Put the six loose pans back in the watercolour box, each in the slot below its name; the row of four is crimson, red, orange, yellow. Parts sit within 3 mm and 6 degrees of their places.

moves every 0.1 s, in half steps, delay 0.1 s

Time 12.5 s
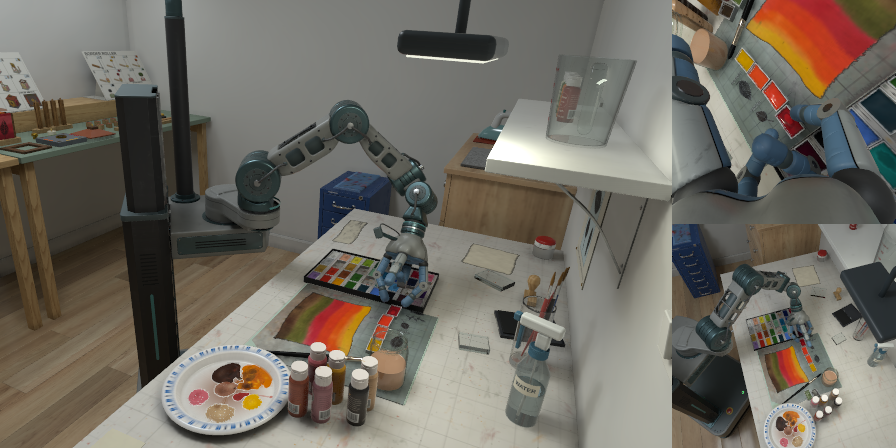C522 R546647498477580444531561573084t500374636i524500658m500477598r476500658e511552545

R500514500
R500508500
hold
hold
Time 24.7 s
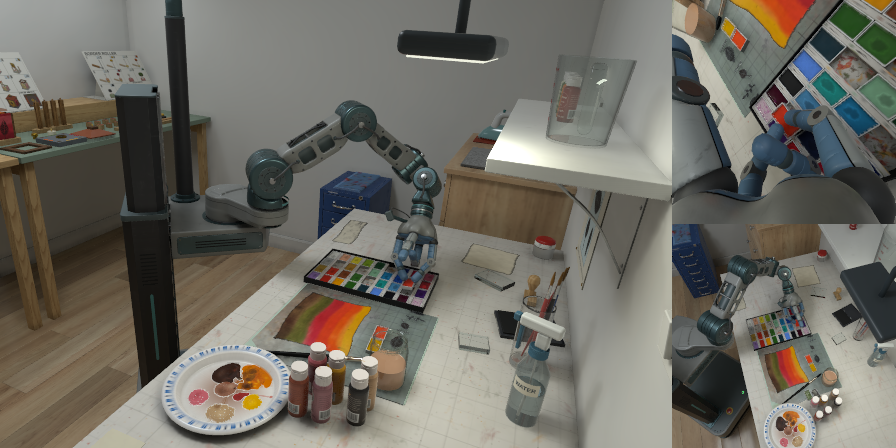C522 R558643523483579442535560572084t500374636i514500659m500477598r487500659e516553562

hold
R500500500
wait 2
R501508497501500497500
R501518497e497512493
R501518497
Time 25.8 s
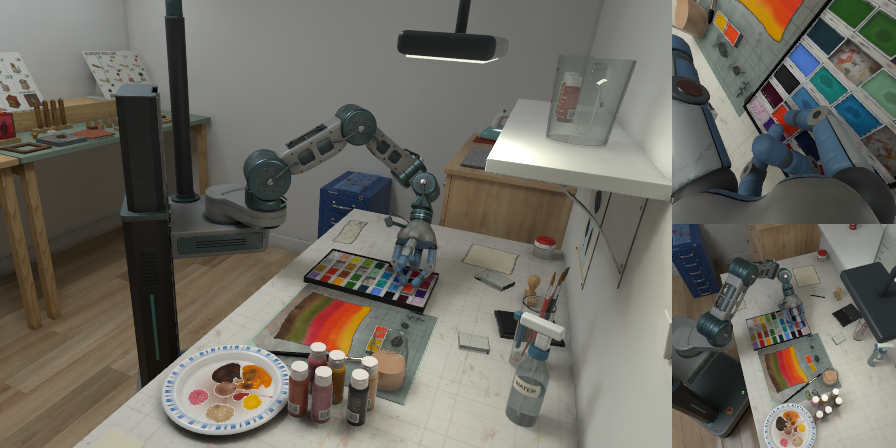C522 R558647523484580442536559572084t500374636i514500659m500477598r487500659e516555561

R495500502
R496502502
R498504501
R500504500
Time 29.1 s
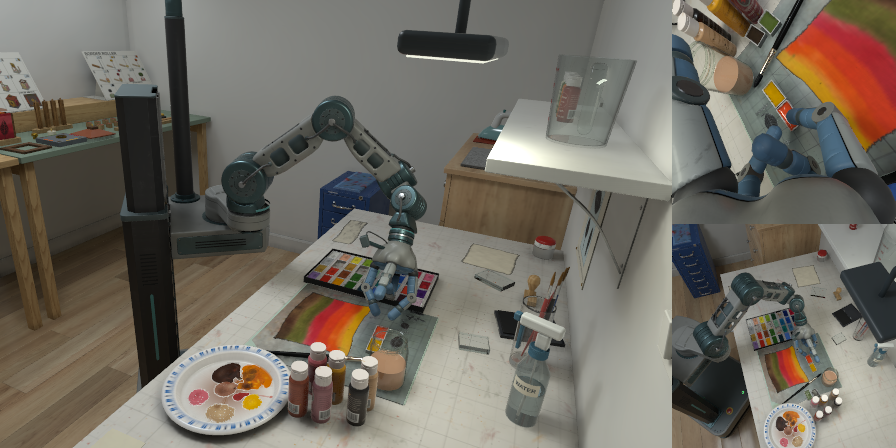C522 R536643476480579442526561575084t500374636i518500657m500477598r482500658e502547533

R497512493
R500506500
hold
hold
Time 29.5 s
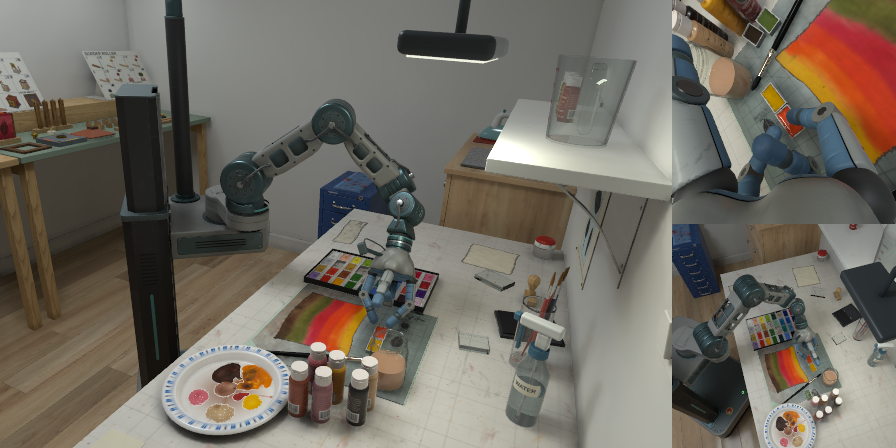C522 R535646474480579442526561575084t500374636i518500657m500477598r482500658e502548531

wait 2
R500504500
R500508500501498502500
R500512500
R500514500
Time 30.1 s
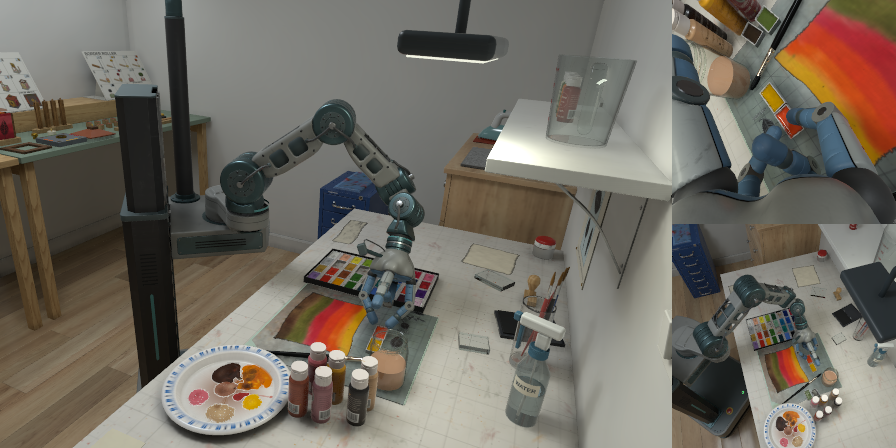C522 R535647475480579442525561575084t500374636i518500657m500477598r482500658e503549531

R500512500
R500508500
R500504500
R500502500
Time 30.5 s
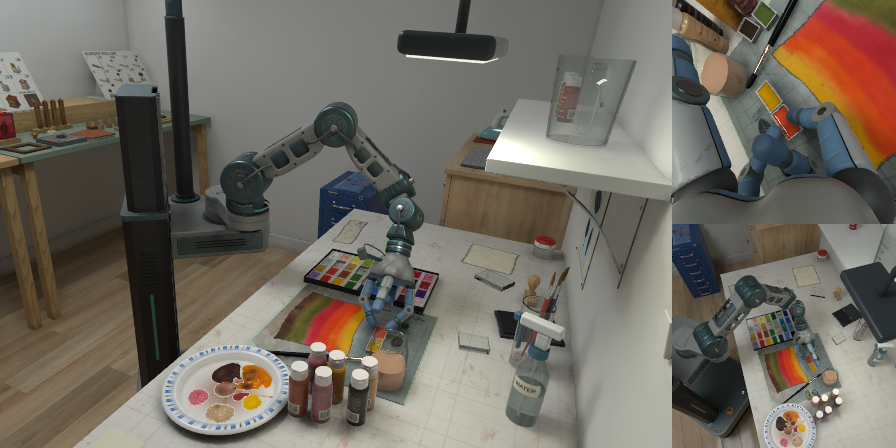C522 R535649475480579442525561575084t500374636i518500657m500477598r482500658e504550531

hold
hold
Ri494500500r506500500
hold
hold
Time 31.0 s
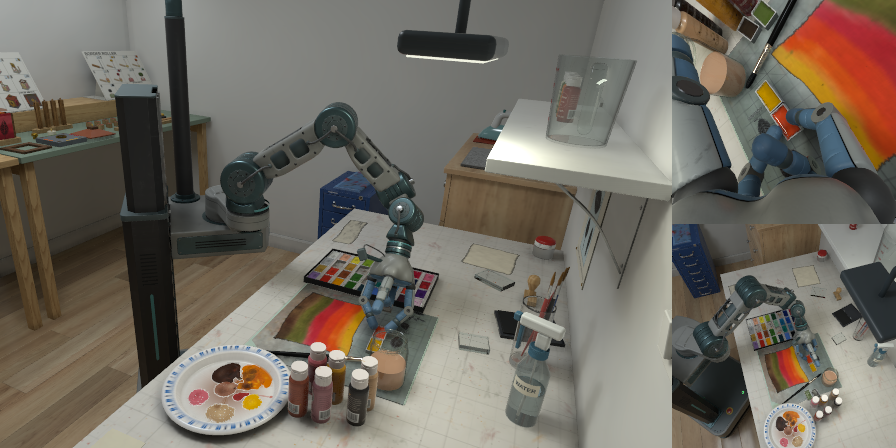C522 R535649474480579442525561575084t500374636i516500657m500477598r485500658e504550531

hold
Ri496500499r504500499
Ri494500499r506500498
Ri492500498r508500497
Ri490500496r509500495
Ri489500494r510500495
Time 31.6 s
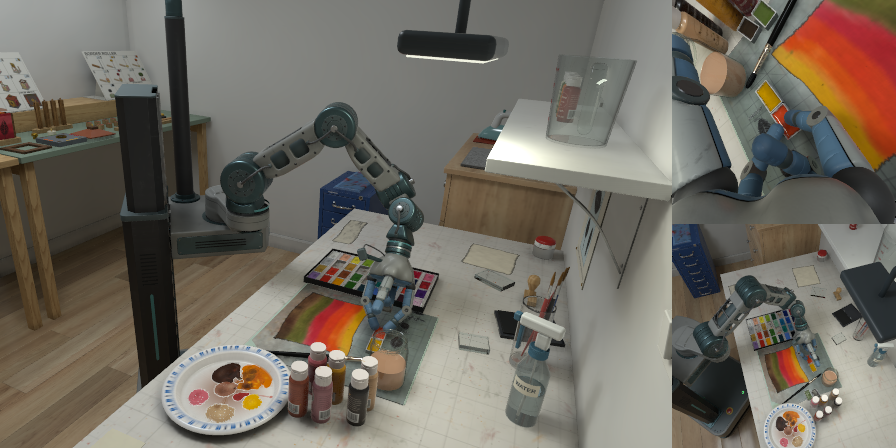C522 R535649475480579442525561575084t500374636i513500659m500477598r487500659e504550531

Ri490500495
hold
hold
R500490500
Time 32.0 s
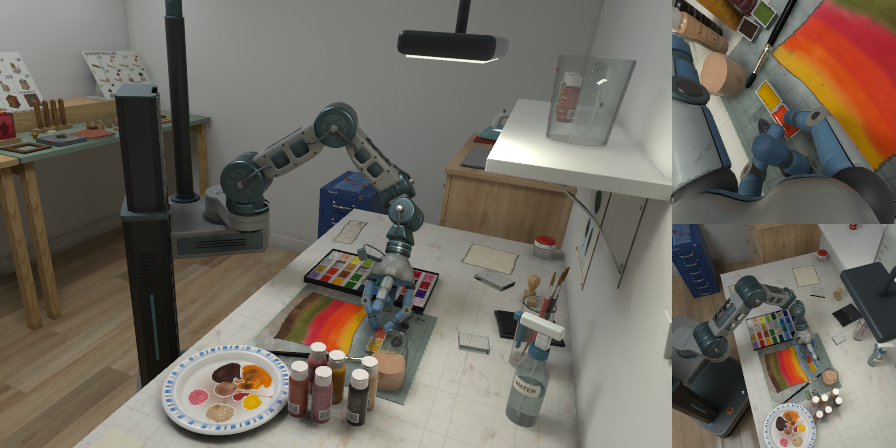C522 R535649475480579442525561575084t500374636i513500659m500477598r486500659e504550531

R502478504
R503468516
R506462532
R511468559499502498500
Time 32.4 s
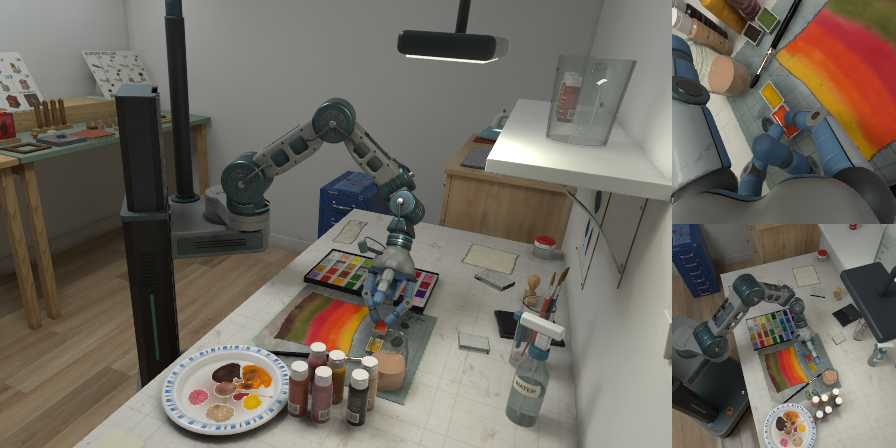C522 R536644477481579442525561575084t500374636i513500659m500477598r486500659e503548532

R515480581498504496500e498490545
R520490594498504496500
R519496595499504498500
R519498597499502498500
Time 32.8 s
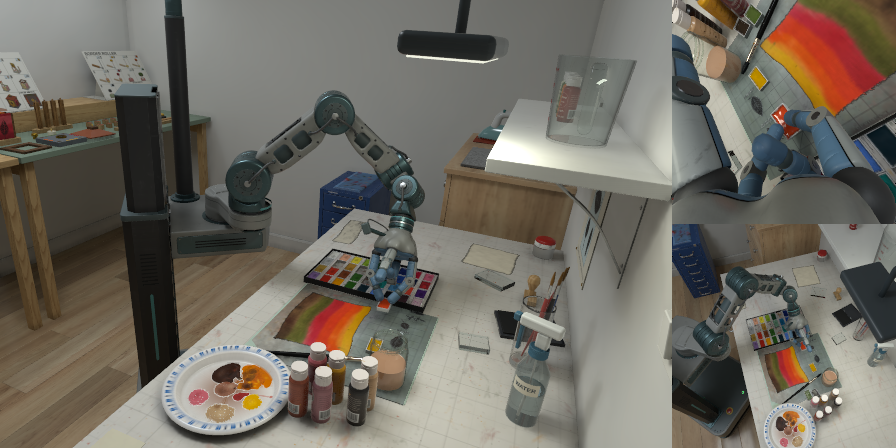C522 R539640494481579442528561574084t500374636i513500659m500477598r486500659e502545541

R518498599498502496500
R518498599498504496500
R518500599
R519502597501504497500e513514553
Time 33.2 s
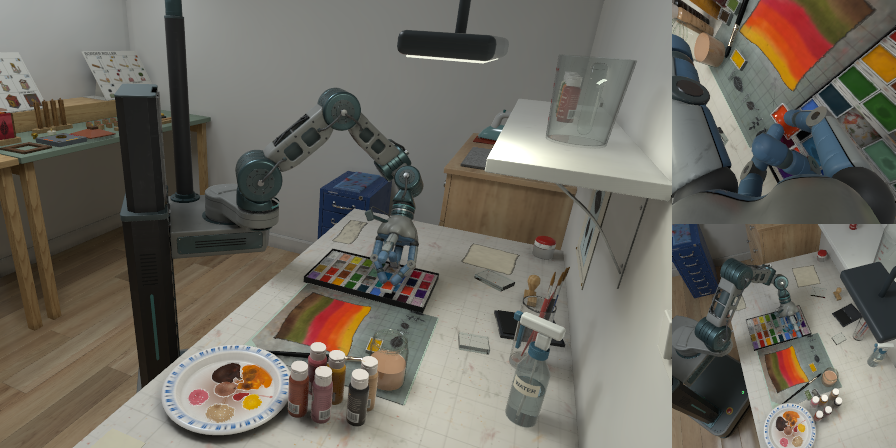C522 R543640515482579441531561573084t500374636i513500659m500477598r486500659e505544554

R519502597500504496500
R518502597
R519502597499502498500
R516504585499502498500
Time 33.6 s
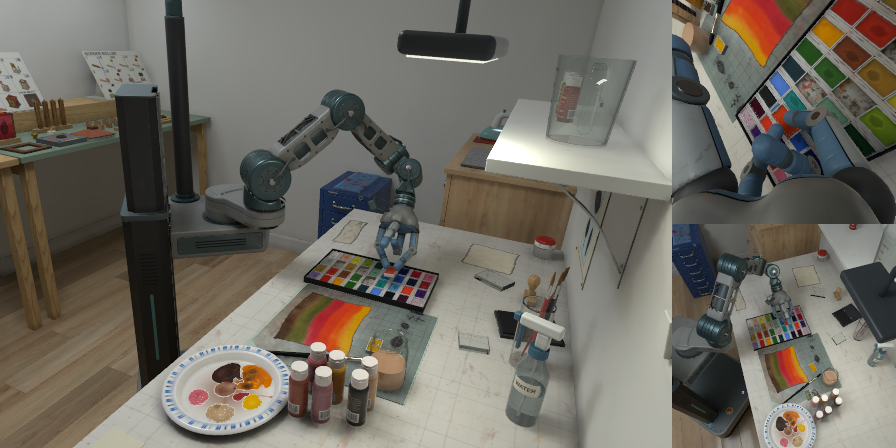C522 R548640538483579441534561572084t500374636i513500659m500477598r486500659e508547569

R514506570
R509508555
R507514541
R505514522
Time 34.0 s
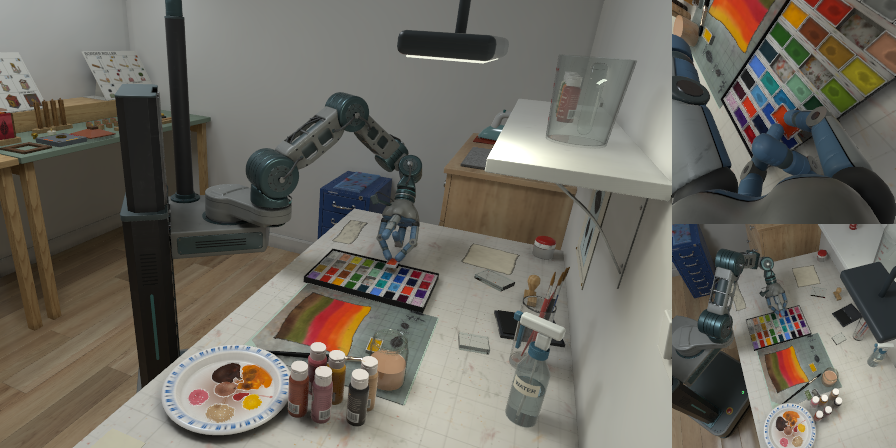C522 R550642551483579441535561571084t500374636i513500659m500477598r486500659e511550578

R501510508
R501504502
hold
hold
hold
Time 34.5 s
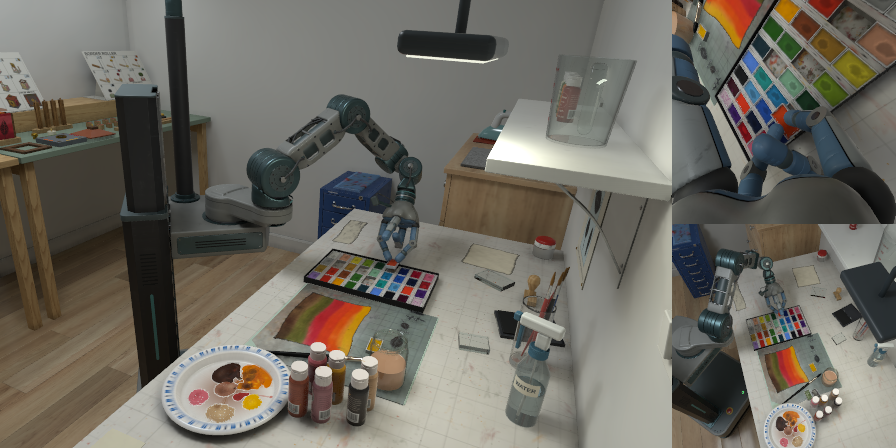C522 R551644552483579441535561571084t500374636i513500659m500477598r486500659e512551579

hold
R501504497
R503508497499502498500
R503510497
R500512500
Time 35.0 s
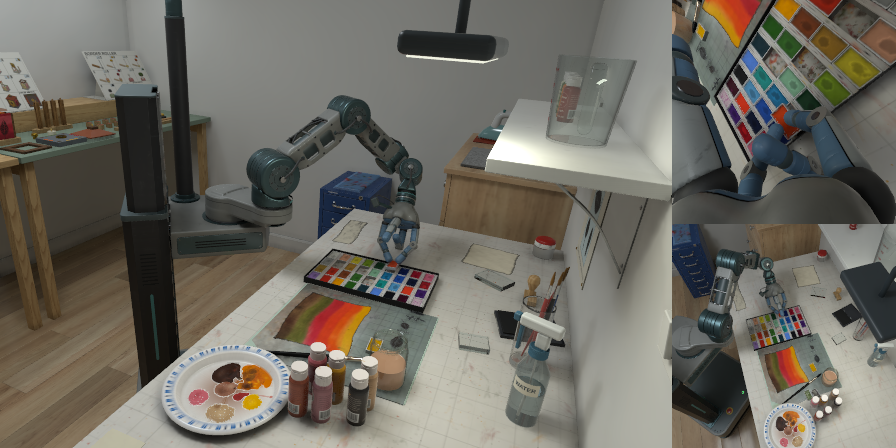C522 R551645551483579441536561571084t500374636i513500659m500477598r486500659e512552578

R501510502
R502506504
R502504504
R499506503
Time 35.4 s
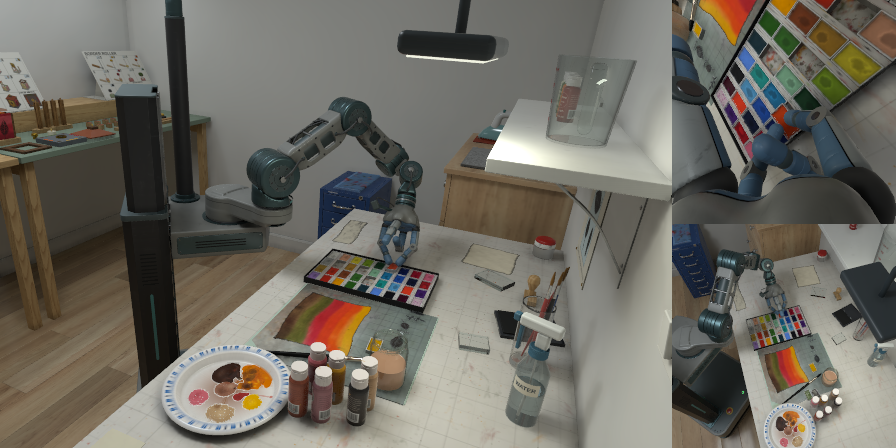C522 R551647552483579441536561571084t500374636i513500659m500477598r486500659e513553579

R496504502e494510496
R496502500e494504496
R494502501i498500498r504500498e497500499
R495502502i499500498r505500496
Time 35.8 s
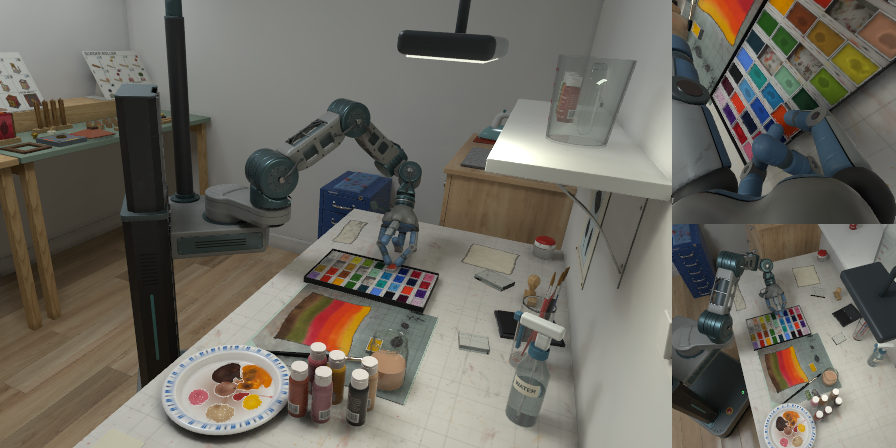C522 R551647552483579441536561571084t500374636i513500659m500477598r486500659e512553579

R496504502i500500498r506500496
R497504499i498500498r508500496
R500504500i495500497r509500496
R500504500i493500497r511500495
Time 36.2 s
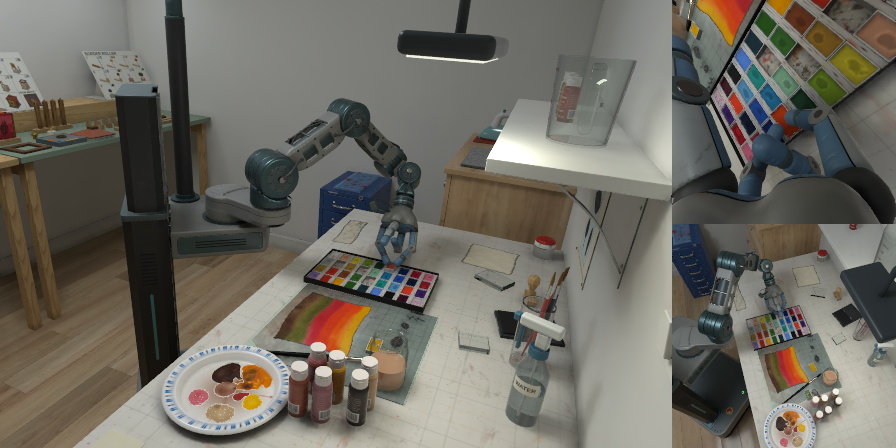C522 R550648552483579441536561571084t500374636i514500658m500477598r487500658e512554579

hold
Ri496500499r502500499
Ri494500499r504500499
Ri493500499r505500498
Ri497500499r502500499
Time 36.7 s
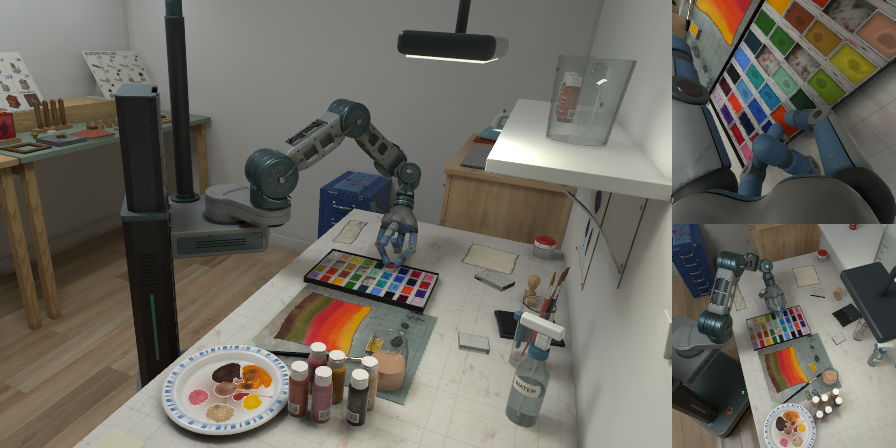C522 R550648552483579441536561571084t500374636i514500658m500477598r486500658e512554579

Ri500500498r500500498
Ri506500500r497500499
Ri506500500r495500500
Ri506500500r497500501
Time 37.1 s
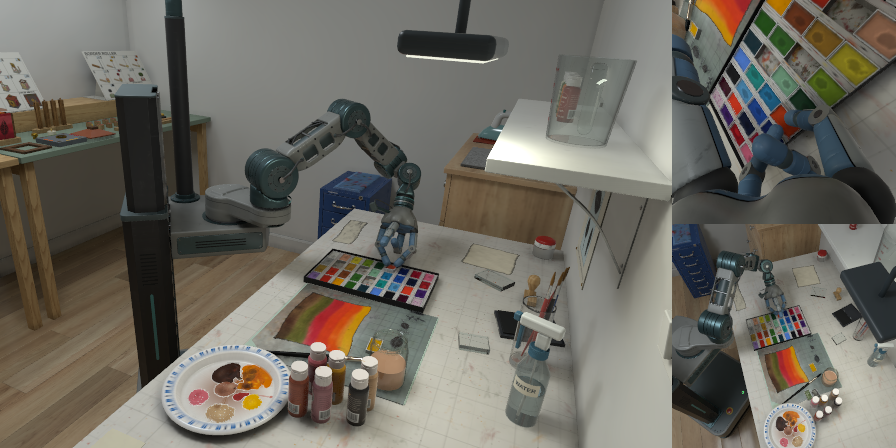C522 R550648552483579441536561571084t500374636i516500658m500477598r484500658e512554579

Rr500500501
Ri500500499r501500500
Rr500500499
hold
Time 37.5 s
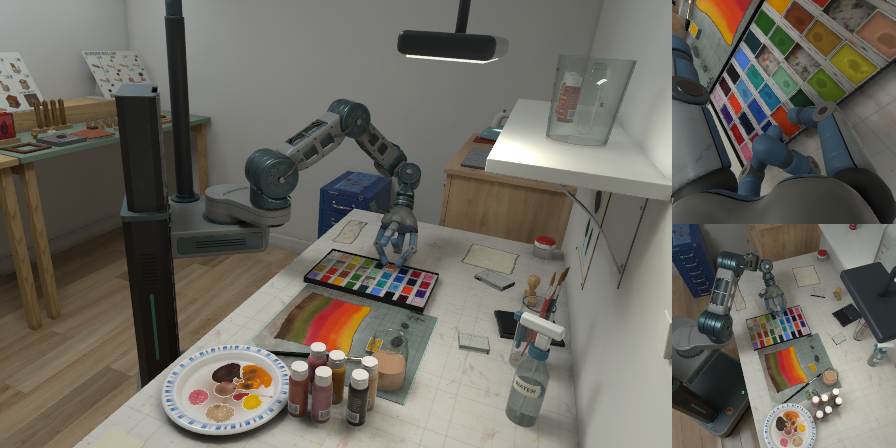C522 R550648552483579441536561571084t500374636i519500658m500477598r483500658e512554579

Ri499500500
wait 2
R499486498
R498472496
R495462480
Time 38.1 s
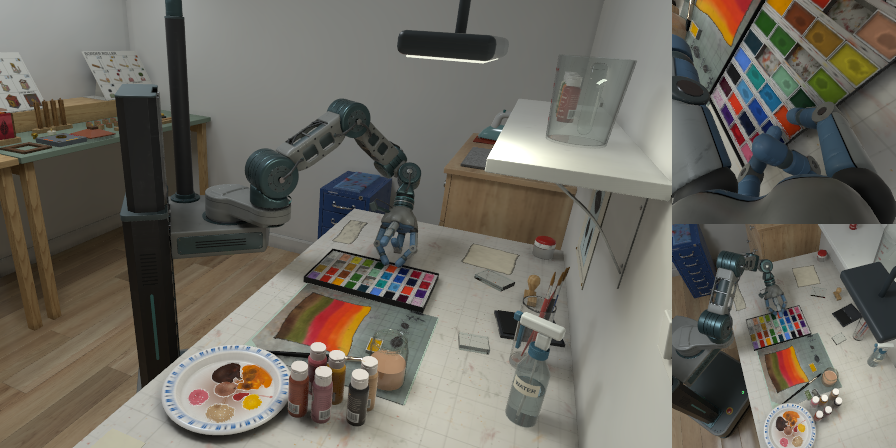C522 R550647552483579441536561571084t500374636i518500658m500477598r483500657e512553578

R492458462501500502500
R487464433499498503500
R482474412500498504500
R480484402500496504500
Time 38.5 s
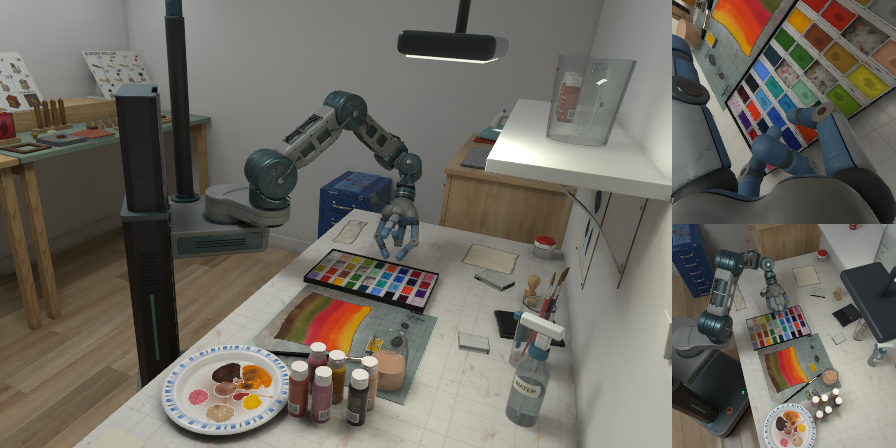C522 R549639544483579441535561571084t500374636i518500658m500477598r483500657e509547573

R479490400e481486438
R477494401499498503500e482490440
R479496400500496504500e484494441
R480498402498496505500
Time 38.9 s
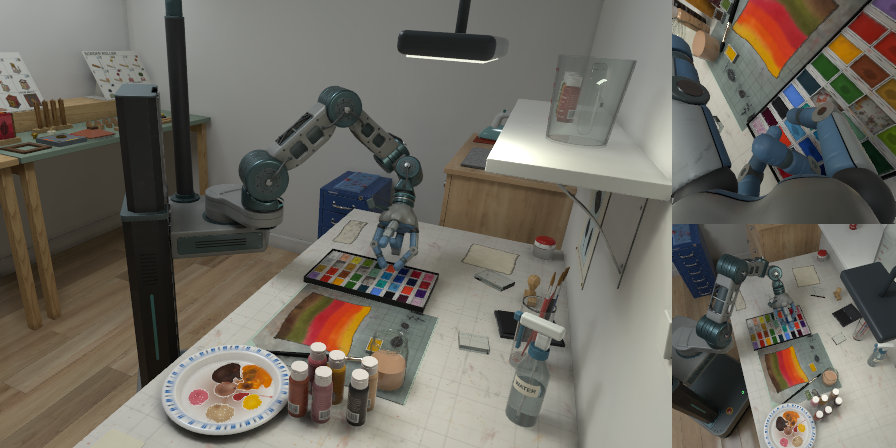C522 R544637523482579441532562572084t500374636i518500658m500477598r483500657e505544560

R480500402
R480502402499498503500
R479502400499496503500
R479504400499496503500
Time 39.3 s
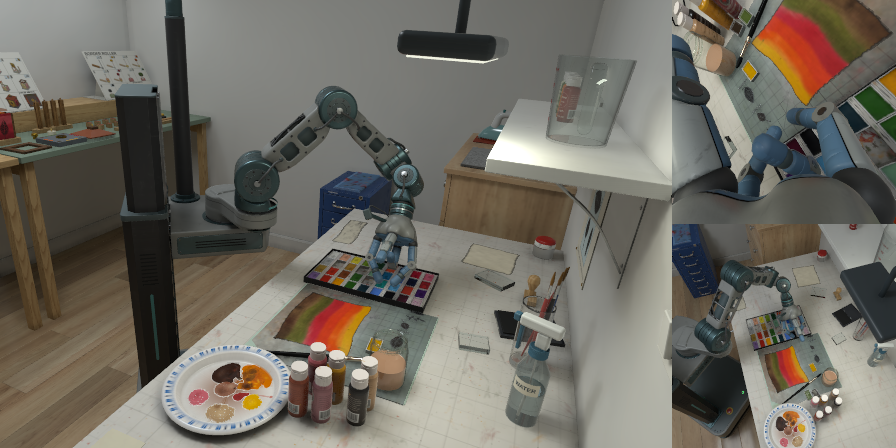C522 R540637502481578440528563573084t500374636i518500658m500477598r482500657e502543548

R480506402499496503500
R480512402499496503500
R479516404499498503500e492520444
R482520416
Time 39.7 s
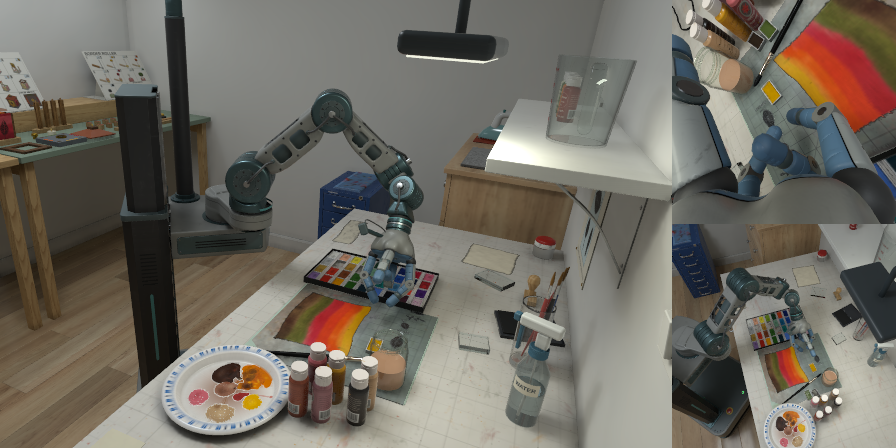C522 R535638480480577439524564573084t500374636i518500658m500477598r482500657e501544536

R486522430
R490524449
R493526466
R496520482
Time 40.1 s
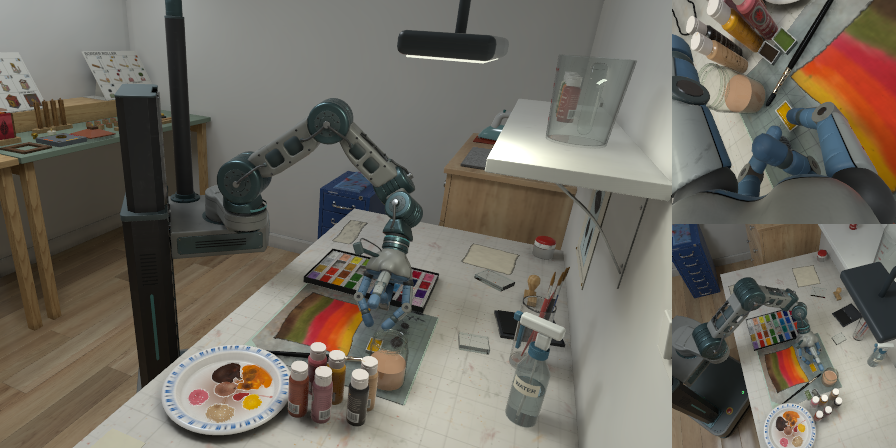C522 R532644464480577439524564573084t500374636i518500658m500477598r482500657e501549526

R499512494
R500506500
hold
hold
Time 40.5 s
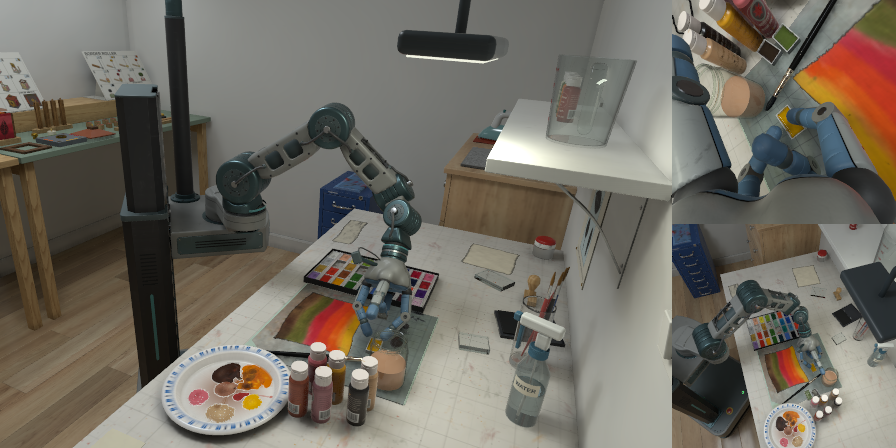C522 R531646463480577439524564573084t500374636i518500658m500477598r482500657e501550526

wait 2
R500502500
R498506501498498501500
R499512503
R501514502
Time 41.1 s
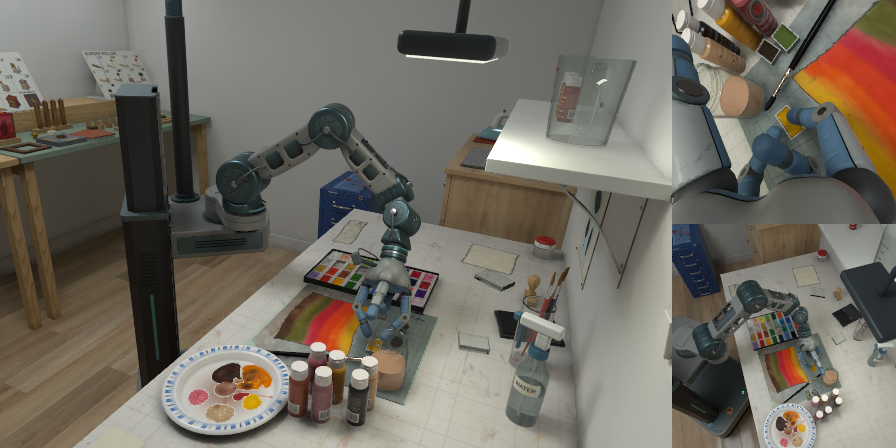C522 R531647463480577439523564573084t500374636i518500658m500477598r482500657e501550526

R500512500
R500508500
R500504500
R500502500
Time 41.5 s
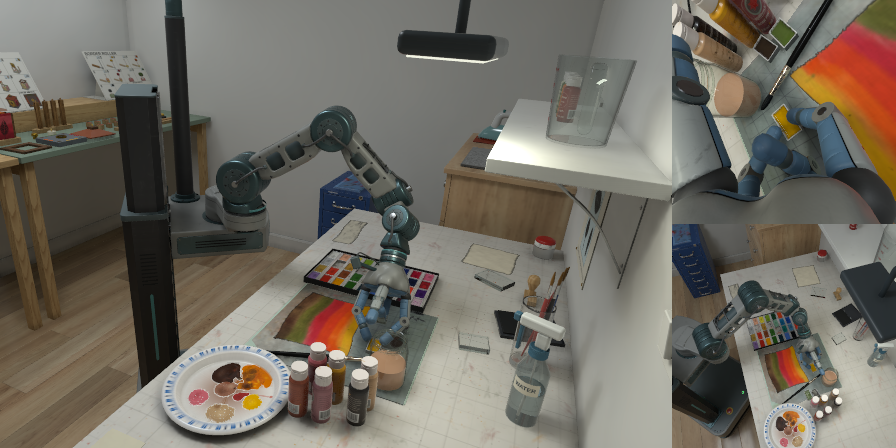C522 R531649463480576438523565573084t500374636i518500658m500477598r482500657e502552526

hold
hold
Ri494500500r506500500
hold
hold
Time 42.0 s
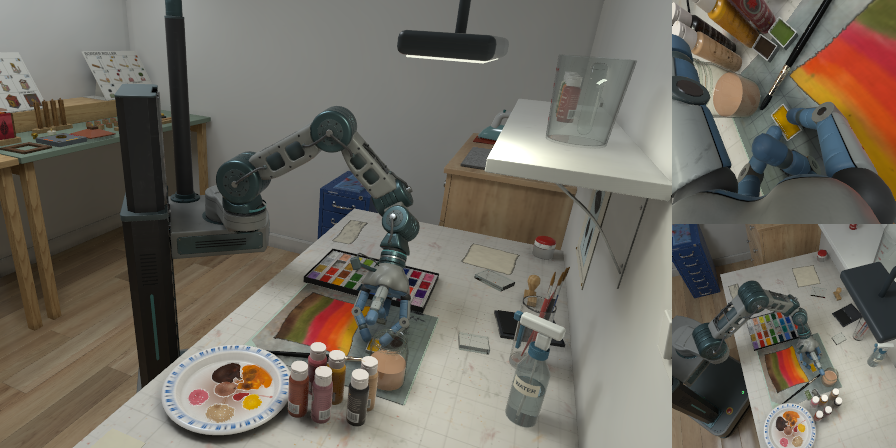C522 R531650463480576438523565573084t500374636i517500658m500477598r483500658e502552526

Ri497500500
Ri496500499r504500499
Ri493500498r505500498
Ri492500497r507500497
Ri490500495r509500496
Ri488500494r511500495
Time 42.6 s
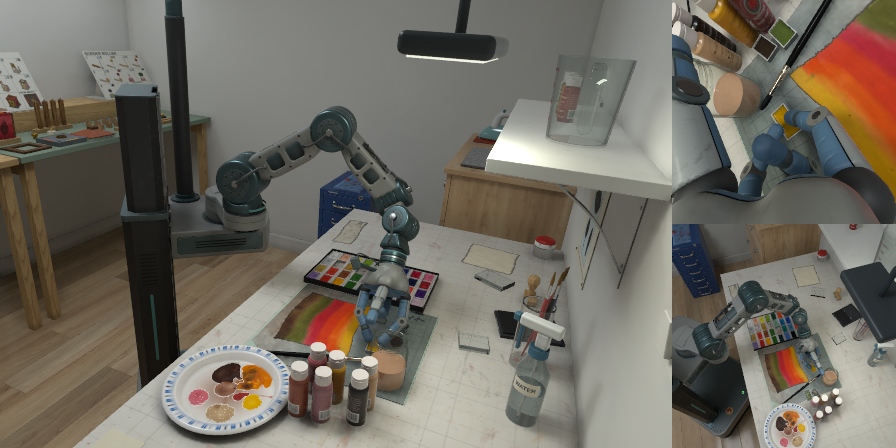C522 R531649463480576438523565573084t500374636i513500659m500477598r486500659e502552526

Rr512500494
hold
hold
R500490500
R499478503
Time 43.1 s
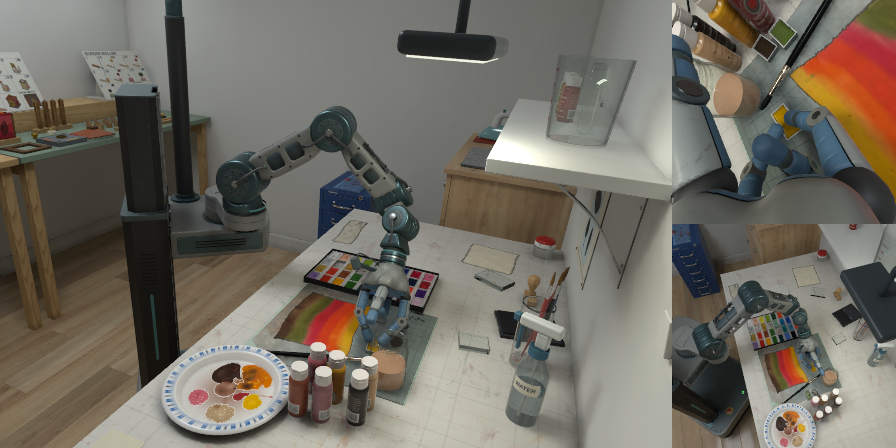C522 R531649463480576438523565573084t500374636i513500659m500477598r486500659e502551526

R500466515
R502460534500502500500
R504468562499502498500
R502480587498504496500
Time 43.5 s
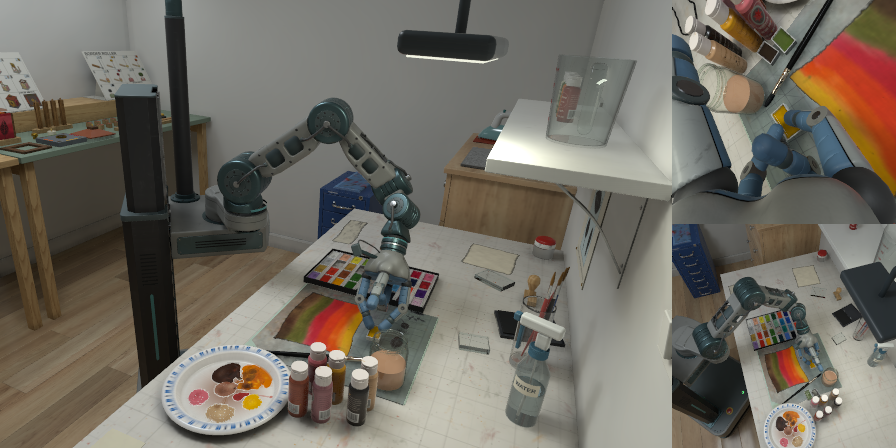C522 R532642470481576439524564573084t500374636i513500659m500477598r486500659e500546530

R501490600498504496500e494484555
R502494602498504496500e494490555
R500498603498506496500
R501500605
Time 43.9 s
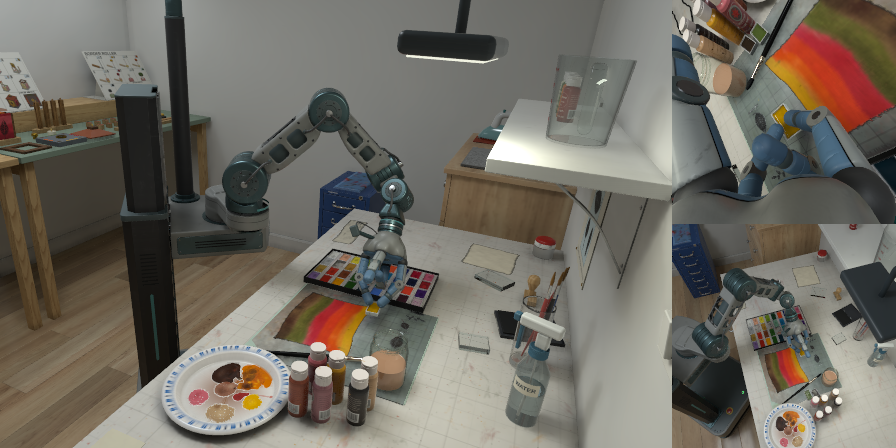C522 R532640491482576438529565571084t500374636i513500659m500477598r486500659e499543542

R503500604501504497500
R502500602500504496500
R502502602498506496500
R504502601
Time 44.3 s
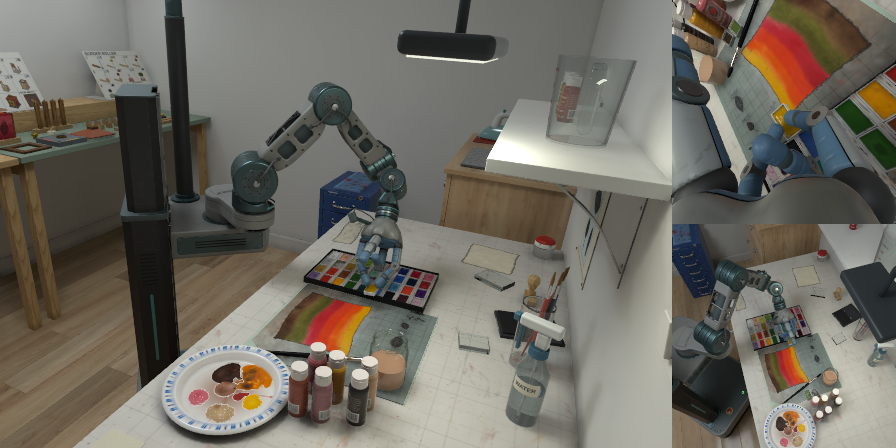C522 R532640511482576438532564569084t500374636i513500659m500477598r486500659e499541552

R502504591499504498500e500510548
R501506576e498508540
R501512556e503506531
R502516543e507506525
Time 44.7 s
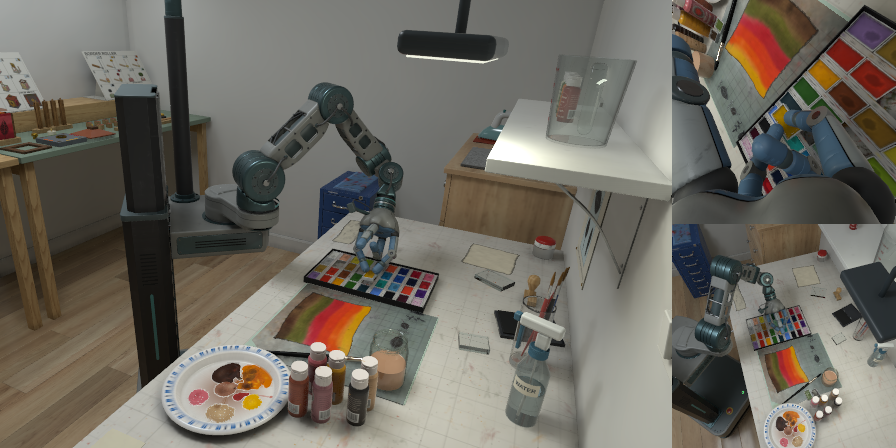C522 R533642530482576437534565568084t500374636i513500659m500477598r486500659e500543564

R500514524e501508513
R500510509e502508504
hold
hold
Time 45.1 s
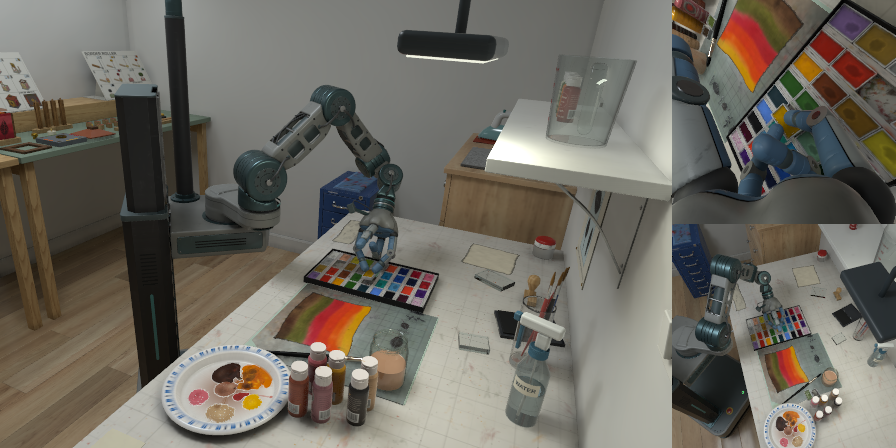C522 R533644533481576437534565568084t500374636i513500659m500477598r486500659e501544566

hold
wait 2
R502502499
R504506498
R504510498
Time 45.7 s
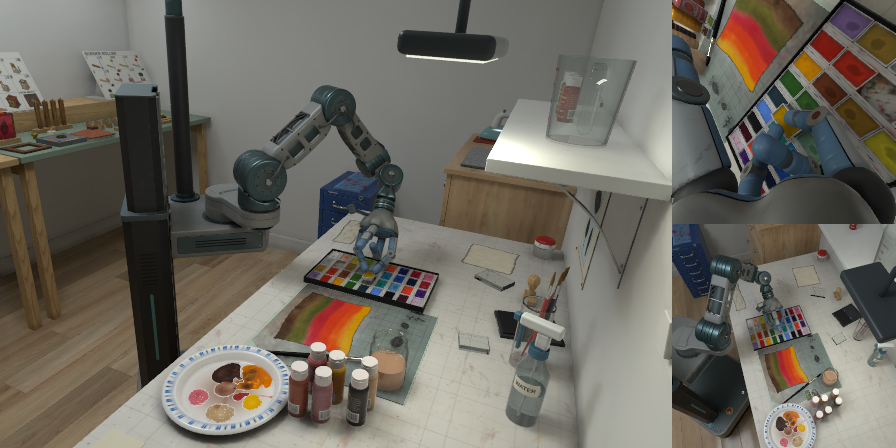C522 R533644533481576438534565568084t500374636i513500659m500477598r486500659e501544566

R502512499
R500512500
R500510500
R498508501
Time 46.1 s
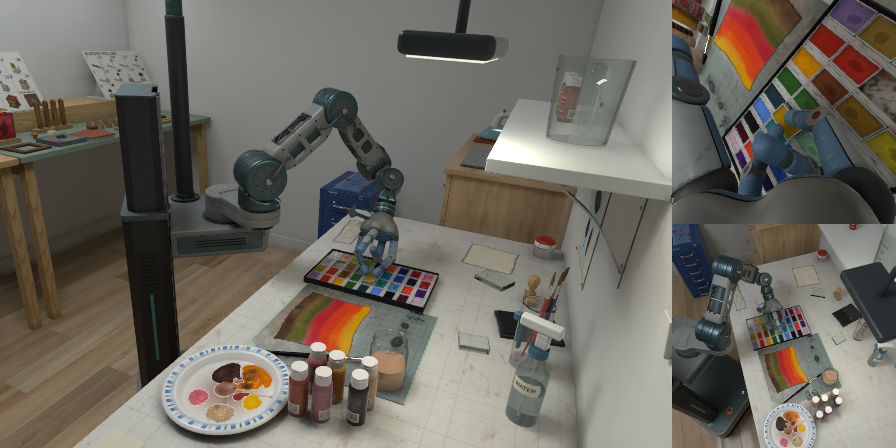C522 R533647533481576437534565568084t500374636i513500659m500477598r486500659e502546567

R495504502
R495500502
R495500502
R496502502
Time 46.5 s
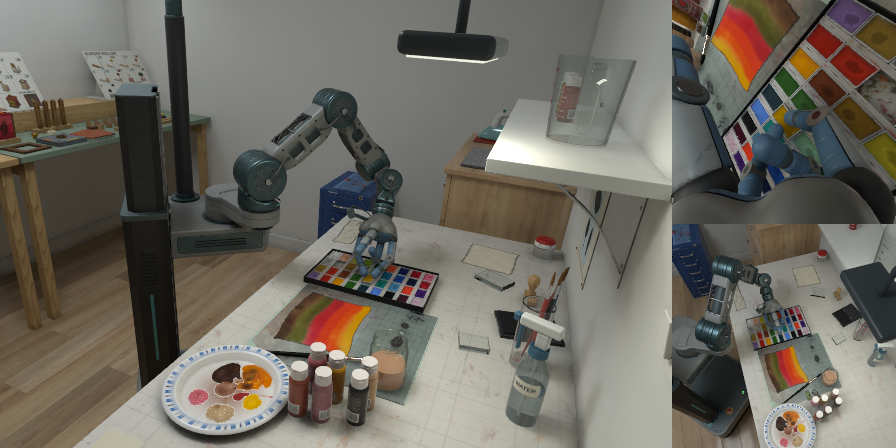C522 R532647533482576438534565568084t500374636i513500659m500477598r486500659e502546567

R498504501
R500504500i498500498r504500498
Ri497500497r507500496
R500502500r508500495
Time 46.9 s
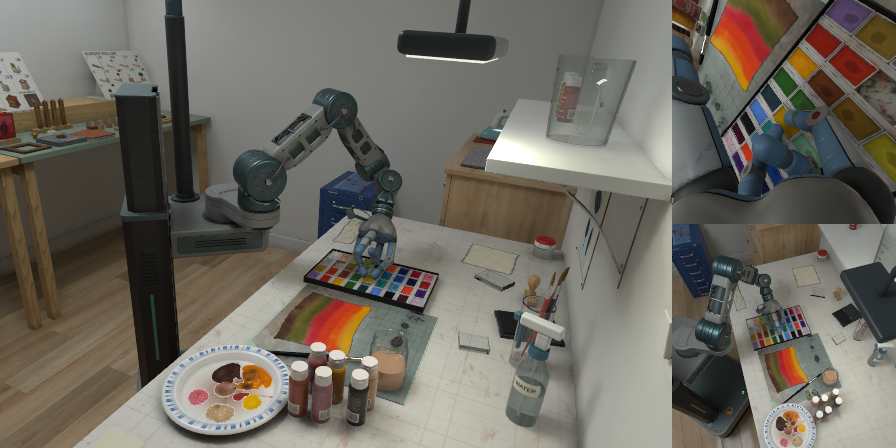C522 R532648534482576437534565568084t500374636i513500658m500477598r486500659e502546567

Ri496500497r509500495
Ri494500497r511500494
Ri492500497r512500494
Ri506500500r497500500
Rr495500500
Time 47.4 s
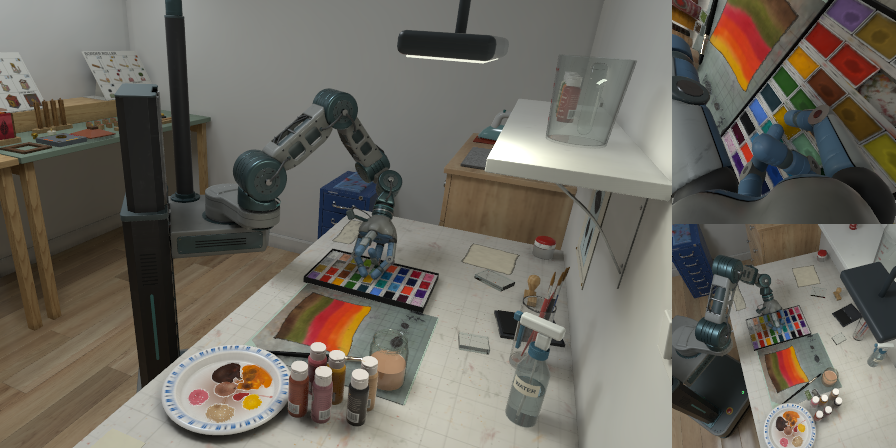C522 R532648533482576437534565568084t500374636i514500658m500477598r486500658e502546567

Rr494500500
hold
Ri501500500r499500500
Ri499500500r501500500
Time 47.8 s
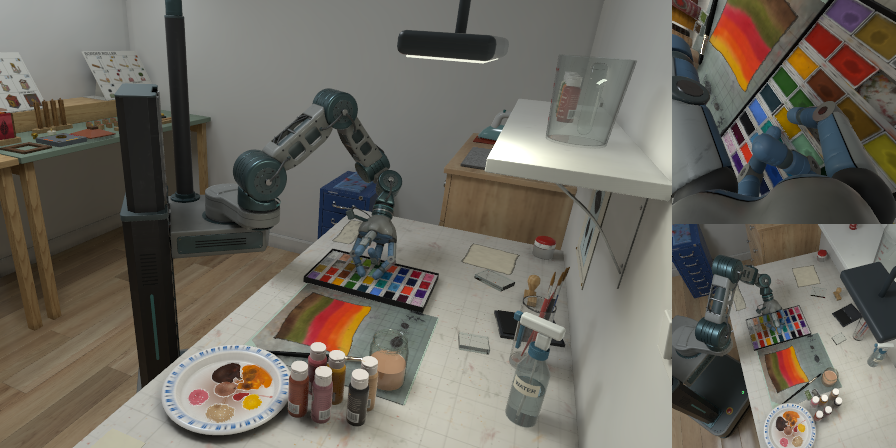C522 R532648534481576438534565568084t500374636i519500658m500477598r482500658e502546567

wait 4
R499486498
R498470495
R493460479500498500500
R486458460
